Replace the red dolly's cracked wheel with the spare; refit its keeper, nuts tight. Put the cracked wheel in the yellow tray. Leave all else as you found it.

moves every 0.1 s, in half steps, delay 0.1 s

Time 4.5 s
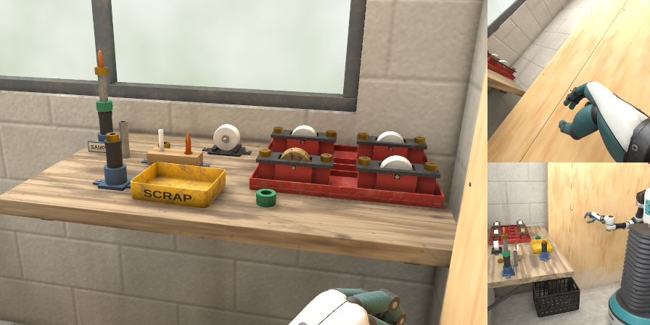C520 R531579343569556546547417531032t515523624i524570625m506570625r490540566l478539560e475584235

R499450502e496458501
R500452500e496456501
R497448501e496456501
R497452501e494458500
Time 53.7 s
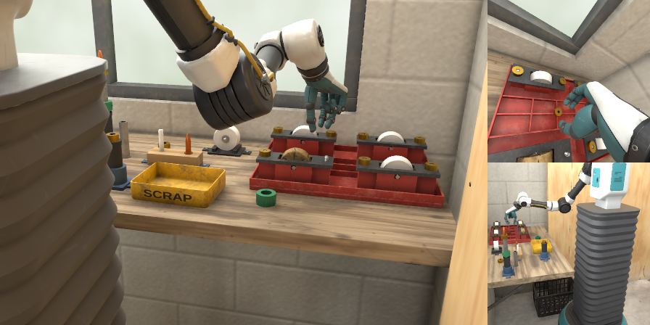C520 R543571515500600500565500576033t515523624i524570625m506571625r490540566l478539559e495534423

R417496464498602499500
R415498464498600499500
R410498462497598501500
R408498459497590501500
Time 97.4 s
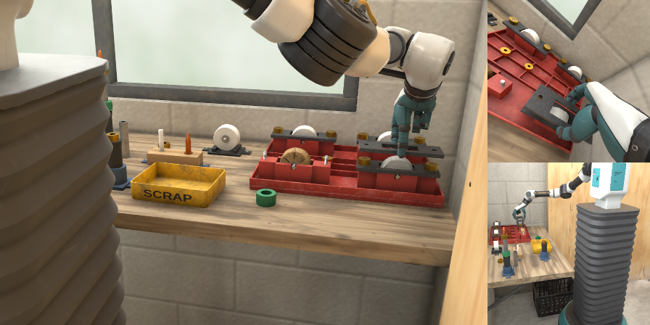C520 R582574486499600500522500598053t515511624i523579625m506579625r490543556l478542551e524512404

hold
hold
R497496497
hold
hold
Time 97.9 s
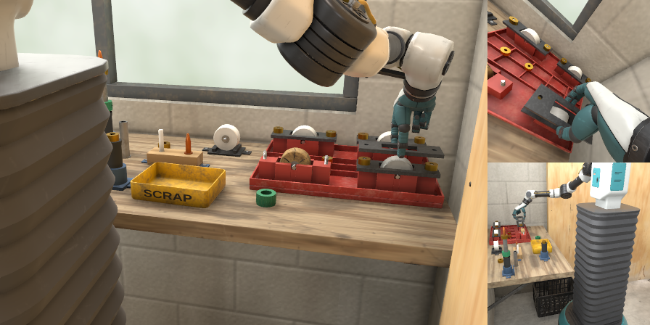C520 R581574485499600500522500598053t515511624i523579625m506579625r490543556l478542551e524512403

R496494499
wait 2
R497498501
R497500503503500499500
R497506503
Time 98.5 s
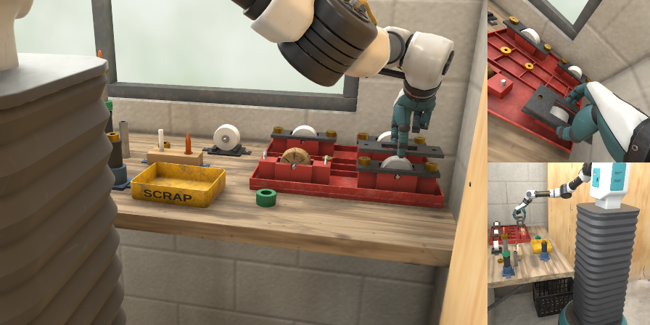C520 R581574485500600500522500598053t515511624i523579625m506579625r490543556l478542551e524512403

R496510501
R496512501
R496512499
R496512499
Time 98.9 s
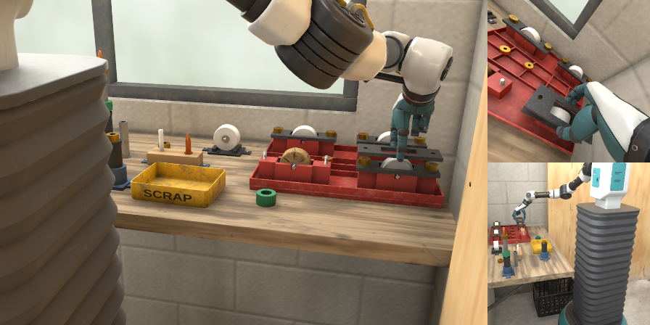C520 R581576486500600501522499598053t515511624i523579625m506579625r490543556l478542551e523513405

R496512499
R496508499
R496504499
hold
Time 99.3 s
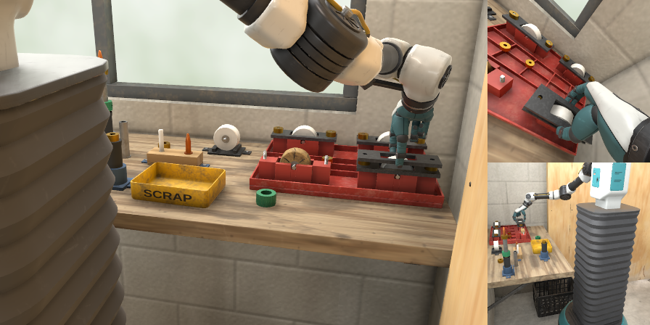C520 R581579486500600501522499598053t515511624i523579625m506579625r490543556l478542551e522515406

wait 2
Rt500512499i500494499m500494499
Rt499500500i500499500m500499500
Rt500498500i500502500m500502500
R496492499t500496500i500504500m500504500
R496482499t500494500i500509500m500509500r500499502l500499501
R492470499499500497500t500495500r500499504l501498505
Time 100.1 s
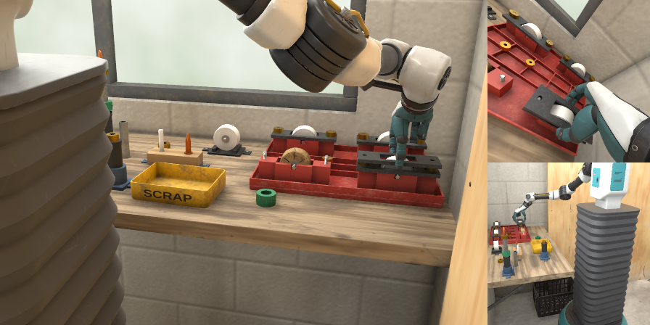C520 R581580486500600501522499598058t515508624i523581625m506581625r490543556l478542551e522515406

R473466503498500493500t500498500i500505500m500505500l500499504
R450470510496500486500t500501500i500501500m500501500r500499506l501498504
R420478516494500475500l500499504
R400484520492500463500r500499505l501499504
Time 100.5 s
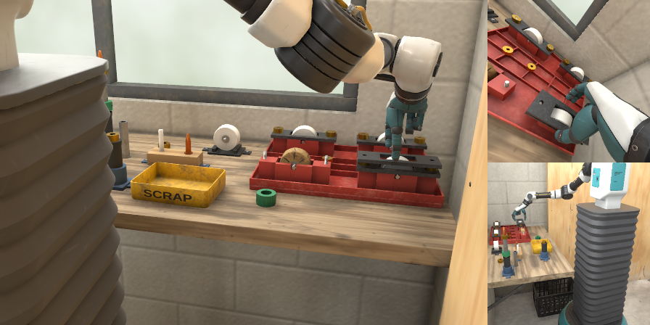C520 R577575487504600500522499598069t515504624i524588625m506588625r490541561l478540555e523514400

R390488523490500456500r500500502l500501503
R392490523489500452500r500500502l501500502
R396492525488500449500l500500501
R394494524487502447500
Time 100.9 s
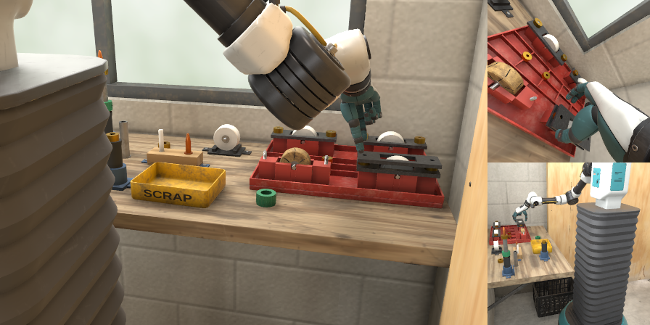C520 R559572491531595494521499598067t515505624i524588625m506588625r490541565l479539559e513526395

R389494525487502447500
R387492526486500449500
R396492525488500456500
R415492519490500467500
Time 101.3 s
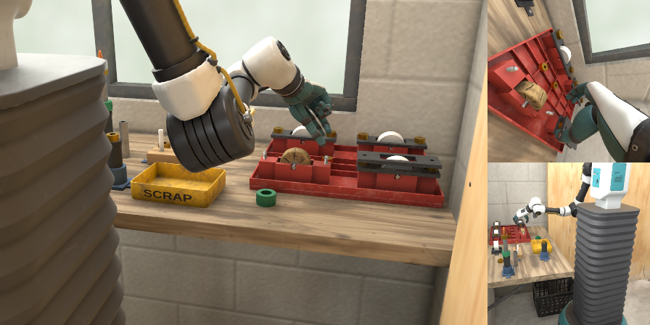C520 R542571494558581487522499597067t515505624i524588625m506588625r490541566l478539560e484544403

R443494512494500481500
R473496505
hold
R500498500501500498500
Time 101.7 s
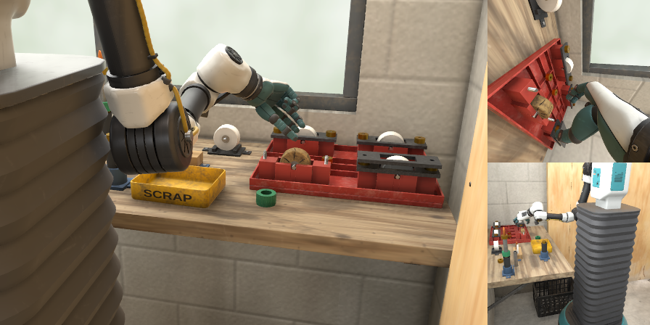C520 R527570498572567483522500597067t515505624i524588625m506588625r490541566l478539560e468548407

hold
hold
hold
hold
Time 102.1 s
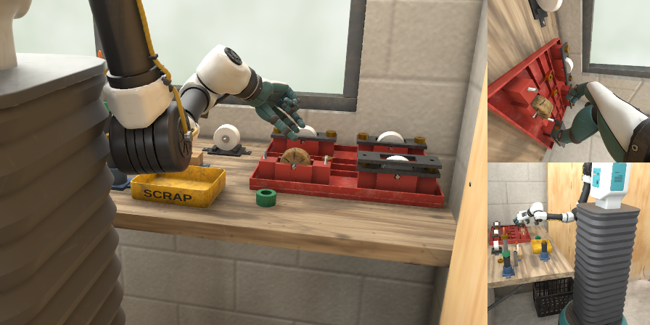C520 R527570498573567483522500597067t515505624i524588625m506588625r490541566l478539560e467548407

hold
R500500500
hold
hold
hold
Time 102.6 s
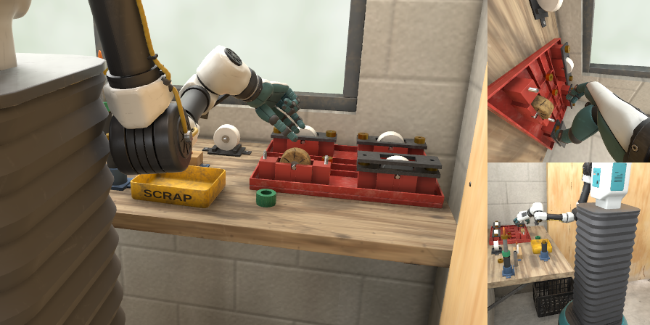C520 R528570498573567483522500597067t515505624i524588625m506588625r490541566l478539560e467548407

R498518499500498500500t500505500i500495500m500495500
R499540497t500512500i500487500m500488500
R499548496t500512500m500488500
R501540498t500501500i500498500m500497500
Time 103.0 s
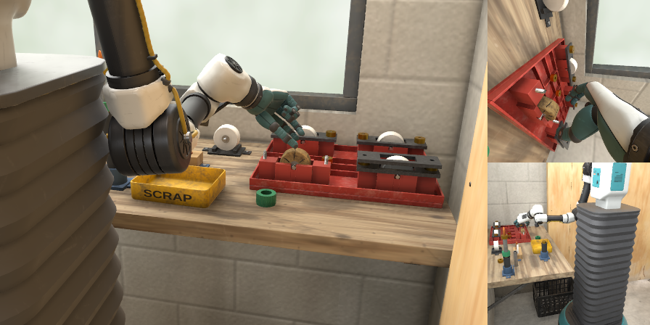C520 R528574498573567484522500598058t515510624i524583625m506583625r490541566l478539560e467548407

R498532499t500505499i500498499m500498499r500500499l500500499
R498528499t500503500i500497500m500497500r500499500l501500500
R496516499t500504500
Rt500502500i500500501m500499500r500500501
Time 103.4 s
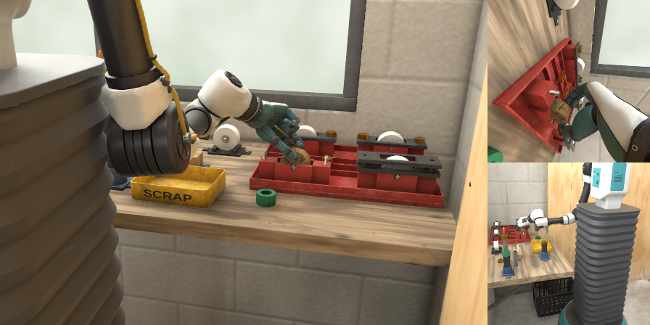C520 R528582498573567484522500598043t515518624i524575625m506576625r490540566l479539559e467548406

Rt501511499i500496500m500495499r500501498l500501499
Rt500504500i500498500m500498500r500501500l500501500
Rt501511498i500493499m500494499r500500498l500501498
Rt500495501i500501500m500502501r500500501l500500501
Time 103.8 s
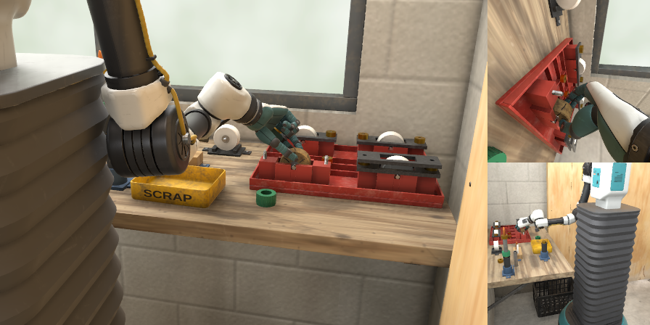C520 R528582497573567484522500598033t515524624i524572625m506572625r490541565l479540559e467548406

hold
R499496502t499493501
Ri500502500m500501500
hold
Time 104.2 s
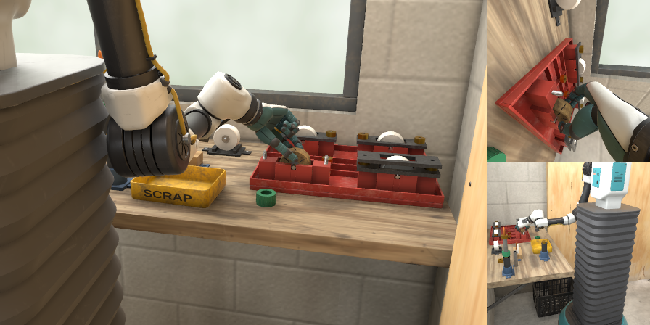C520 R528582498573567484522500598038t515520625i524573625m506574626r490541566l479539560e467548406

R498496499
hold
hold
Rt500506500i500495500m500495500
hold
